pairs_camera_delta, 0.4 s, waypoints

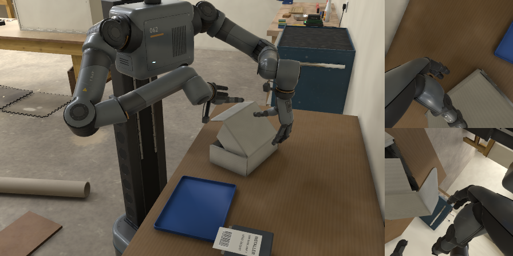R 143 -107 1236, 90 3 44, -43 -16 89, 88, tips 17 -5 124, 28 99 125, 6 99 124, -17 99 121. L 264 -1 1208, -48 46 75, -57 -81 14, 96, tips 17 13 121, 29 -106 123, 6 -107 125, -18 -107 121. Base. Camera 741, -2 -88 -47

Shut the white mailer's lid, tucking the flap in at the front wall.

R: position x=-20 y=+21 z=-17 rotation rx=+0.4 ry=+0.9 rz=+2.9 grip=-1 thumb thumb_x=+0 thumb_y=+0 thumb_z=+0 index index_x=+0 index_y=+0 index_z=+0 middle middle_x=+0 middle_y=+0 middle_z=+0 ring ring_x=+0 ring_y=+0 ring_z=+0 | L: position x=-24 y=+33 z=+34 rotation rx=+4.2 ry=-2.2 rz=+3.9 thumb thumb_x=+0 thumb_y=-1 thumb_z=+1 index index_x=+0 index_y=+1 index_z=+1 middle middle_x=+0 middle_y=+0 middle_z=-1 ring ring_x=+0 ring_y=+1 ring_z=+0 | base forward=+0 left=+0 turn_left=+0.0
